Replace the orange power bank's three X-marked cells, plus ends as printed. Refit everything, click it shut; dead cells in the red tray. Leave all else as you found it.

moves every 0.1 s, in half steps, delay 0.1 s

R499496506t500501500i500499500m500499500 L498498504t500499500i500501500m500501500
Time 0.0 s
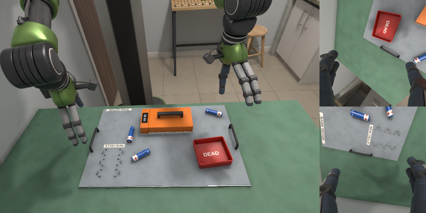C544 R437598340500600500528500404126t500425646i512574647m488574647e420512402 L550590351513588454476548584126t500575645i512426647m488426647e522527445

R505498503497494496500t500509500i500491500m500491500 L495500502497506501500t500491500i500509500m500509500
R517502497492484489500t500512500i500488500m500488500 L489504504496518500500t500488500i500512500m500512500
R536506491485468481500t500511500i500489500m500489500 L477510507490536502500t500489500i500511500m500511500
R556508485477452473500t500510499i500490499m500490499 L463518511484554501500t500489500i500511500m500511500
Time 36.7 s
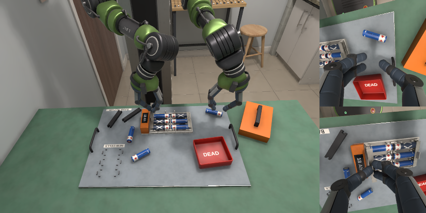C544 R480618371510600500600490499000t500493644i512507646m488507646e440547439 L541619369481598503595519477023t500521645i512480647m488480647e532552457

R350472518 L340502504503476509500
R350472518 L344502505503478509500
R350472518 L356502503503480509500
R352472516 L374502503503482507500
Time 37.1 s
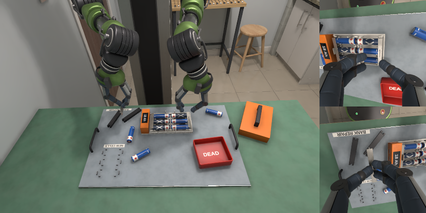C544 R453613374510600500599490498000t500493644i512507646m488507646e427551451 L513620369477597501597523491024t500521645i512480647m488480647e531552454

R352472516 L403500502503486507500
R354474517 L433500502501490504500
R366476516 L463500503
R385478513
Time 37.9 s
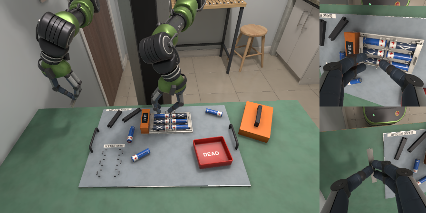C544 R415606378510600500600490498000t500493644i512507646m488507646e422552464 L499620370475597500597525498024t500521645i512480647m488480647e528551449

hold
R500498502500500502500
hold
hold
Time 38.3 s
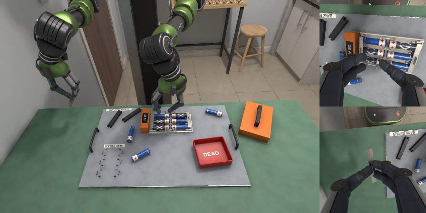C544 R414605378509600500600491498000t500492645i512506646m488507646e422552464 L499620369474597500597526498024t500521645i512480647m488480647e528551449

hold
hold
R502500500
R504500501 L502500500
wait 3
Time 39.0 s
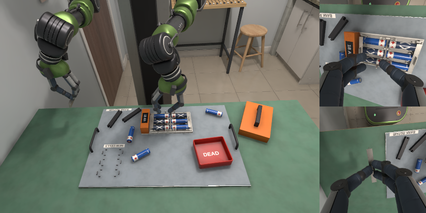C544 R415606378509600500600491498000t500492645i512506646m488507646e421552464 L499620369474597500597526498024t500521645i512480647m488480647e528551449

L502508502
L502520502
L502530502
L500534502
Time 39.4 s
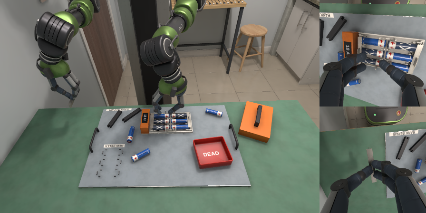C544 R415606378509600500600491498000t500492645i512506646m488507646e421552464 L499623369474597500597526498024t500521645i512480647m488480647e528551449

L500528502
L500524502
L500520502
L500520502
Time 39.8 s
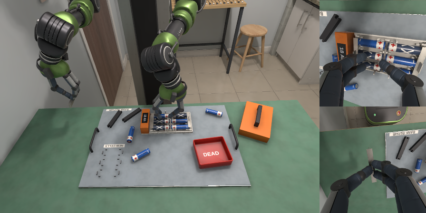C544 R415606378509600500600491498000t500492645i512506646m488507646e421552464 L499628369474597500597526498024t500521645i512480647m488480647e528551448

L502518502
L502516502
L498510502
L494506501
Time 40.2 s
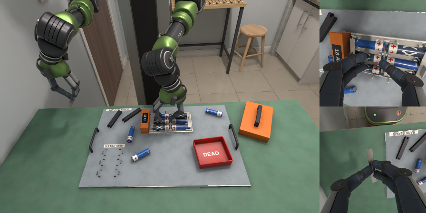C544 R415606378509600500600491498000t500492645i512506646m488507646e421552464 L499631369474597500597526498023t500520645i512480647m488480647e527551447

L491502503
L490502502
L490498502t500501501
L491494503
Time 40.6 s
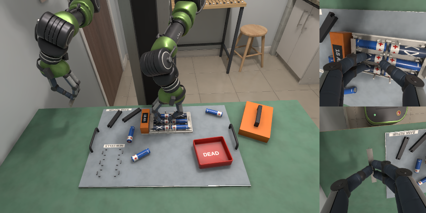C544 R415606378509600500600491498000t500492645i512506646m488507646e422552464 L498631369475597500597525498025t500523645i512480647m488480647e527551447

L493490503
L493486503t500497500
L494484501
L493482503500498502500t500495499
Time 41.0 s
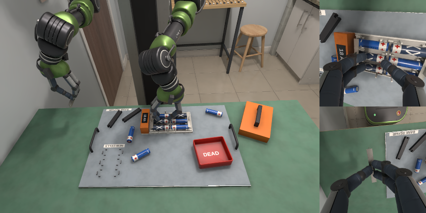C544 R415606378509600500600491498000t500492645i512506646m488507646e422552464 L497629369475597500597525498027t500525647i512480647m488480647e527551447

L495486505500494502500t500494499
L497490508500488502500t500494498
L499494510500480500500t500494498
L498496514500472500500t500494498
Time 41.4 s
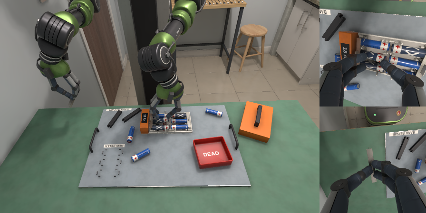C544 R415606378509600500600491498000t500492645i512506646m488507646e422552464 L497627370475597498597526504025t500522646i512480647m488480647e527551448

L498498514500470500500
L498500514500470502500t500495499
L499502510500480502500
L501502506t500495499
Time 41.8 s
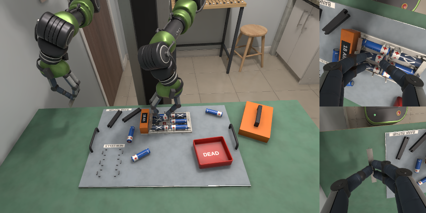C544 R415606378509600500600491498000t500492645i512506646m488507646e421552464 L497627372475597494594526521024t500521646i512480647m488480647e528551449

L506502503
L508498501
L508490501500502500500
L504482501500506498500t500498499
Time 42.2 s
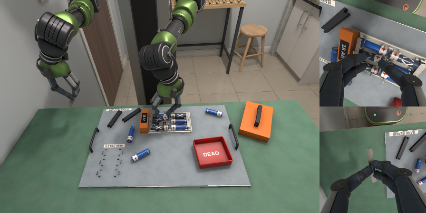C544 R415606378509600500600491498000t500492645i512506646m488507646e421552464 L498627372475597494594526521020t500518645i512480647m488480647e528551450

L500482500501520494500t500502500
L496486497501536490500t500504501
L495494495502554486500
L493500493505570482500
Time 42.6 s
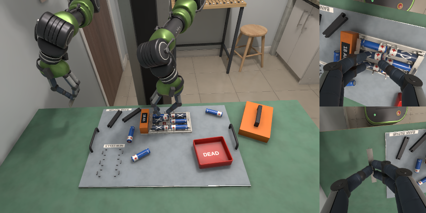C544 R415606378509600500600491498000t500492645i512506646m488507646e421552464 L497625372479598499598521503023t500520645i512480647m488480647e527551449

L491502493507582483500
L491504493509590483500
L493506493512594488500
L493506491516596490500
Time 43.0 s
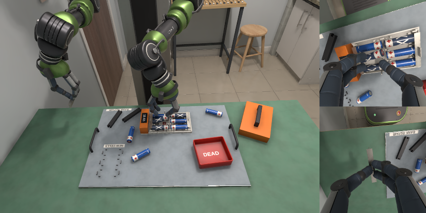C544 R415606378509600500600491498000t500492645i512506646m488507646e421552464 L496625370491599511591513460024t500521646i512480647m488480647e526551447

L491506491521596493500
L491506491523594495500
L493506493522584499500
L495506493520572501500
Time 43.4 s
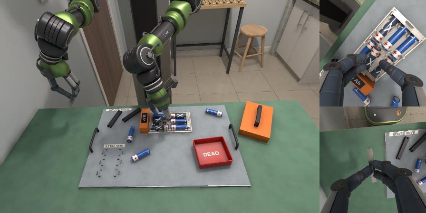C544 R415606378509600500600491498000t500492645i512506646m488507646e421552464 L495627369507596527549520415024t500521646i512480647m488480647e523550443

L497504495518552503500
L498502498514536502500
L500500500508520503500
hold
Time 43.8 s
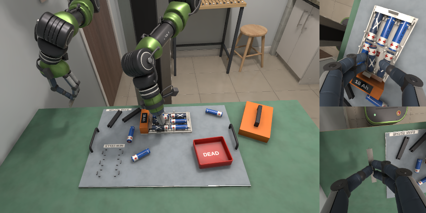C544 R415606378509600500600491498000t500492645i512506646m488507646e421552464 L494628368513594532526528408024t500521646i512480647m488480647e522549440

hold
hold
L503510507503498507500t500499500i500501500m500501500
L504524511506498511500t500496499i500503499m500504499
